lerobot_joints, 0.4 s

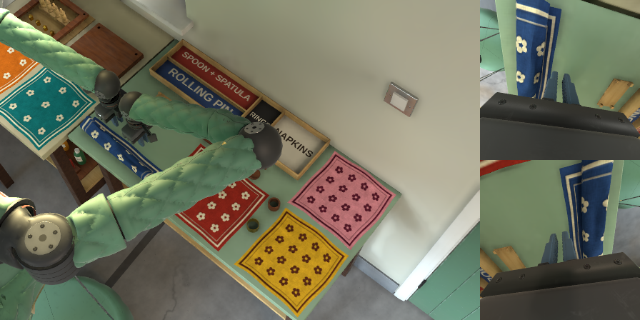R joints 89 38 -119 117 74 -64 9, 617 -109 61, 0 0 -100, -97 26 0, 11. L joints 88 27 -116 109 78 -65 -19, 648 7 61, 0 0 -100, 96 -26 0, 11. Torso joints 736. Base. Camera -161 -813 1809, 43 19 -88, 42 -91 0
{"right_j1.pos": 89.2, "right_j2.pos": 37.6, "right_j3.pos": -119.0, "right_j4.pos": 117.2, "right_j5.pos": 74.1, "right_j6.pos": -64.3, "right_j7.pos": 8.7, "right_grip.pos": 10, "left_j1.pos": 87.9, "left_j2.pos": 26.6, "left_j3.pos": -116.0, "left_j4.pos": 109.4, "left_j5.pos": 77.7, "left_j6.pos": -65.3, "left_j7.pos": -19.2, "left_grip.pos": 10, "t1.pos": 735.6, "forward.pos": 0.0, "left.pos": 0.0, "turn_left.pos": 0.0}

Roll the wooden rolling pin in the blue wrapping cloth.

{"right_j1.pos": 88.6, "right_j2.pos": 36.9, "right_j3.pos": -119.9, "right_j4.pos": 123.5, "right_j5.pos": 70.1, "right_j6.pos": -65.6, "right_j7.pos": 16.6, "right_grip.pos": 10, "left_j1.pos": 88.3, "left_j2.pos": 29.0, "left_j3.pos": -117.8, "left_j4.pos": 117.2, "left_j5.pos": 73.9, "left_j6.pos": -65.5, "left_j7.pos": -13.0, "left_grip.pos": 10, "t1.pos": 734.8, "forward.pos": 0.0, "left.pos": 0.0, "turn_left.pos": 0.0}
